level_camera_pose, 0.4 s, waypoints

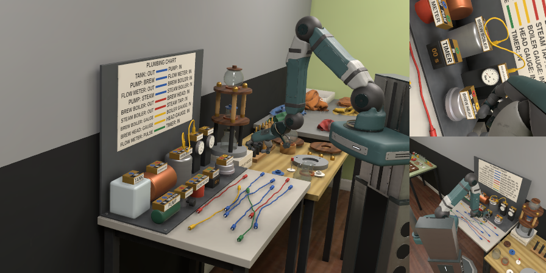R 265 625 2004, -2 87 50, -98 -12 17, 14, tips 17 27 107, 17 67 108, 7 44 74. Base. Camera 777, 2 27 96, 100 -6 0
R566656751498587550402488517014t500500500i500500500m500500500 B500500500

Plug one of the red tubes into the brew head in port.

Rt500499500 B500500453
